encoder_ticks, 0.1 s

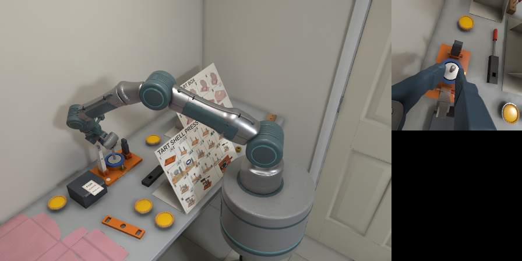R joints -3 61 61 -27 73 -54, 706 -69 154, -17 -45 -88, -94 35 0, 25. Torso joints 310. Base. Camera -8 939 1119, 24 -76 -60, -96 -30 0
2010,2742,2738,1739,2875,1429,25,310,0,0,2048

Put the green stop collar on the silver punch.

2061,2642,2848,1841,2821,1400,38,310,0,0,2048
